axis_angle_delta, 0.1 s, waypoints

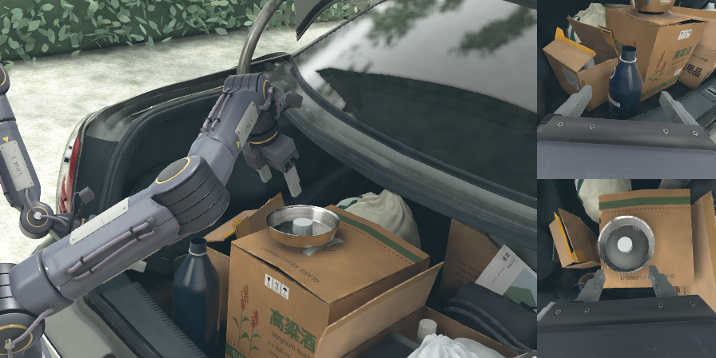R 641 -146 461, 45 5 -89, 10 -99 0, 70. L 479 97 240, 79 -52 -31, -55 -84 0, 110. Camera -360 -1311 1177, 58 70 -42, 78 -62 6

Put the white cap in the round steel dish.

done
